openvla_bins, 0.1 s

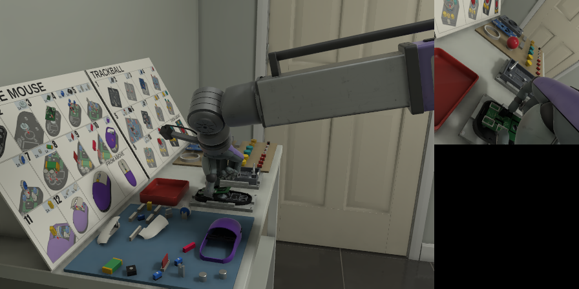R -5 102 867, -3 96 28, 28 -26 92, 11, tips 17 25 104, 17 70 104, 7 33 70, -8 28 64, -17 31 56. Base. Camera 371, 1 -96 -29

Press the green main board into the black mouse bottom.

128 129 128 128 128 128 0 128 128 128 128 128 128 128 128 128 128 128 128 128 128 128 128 128 128
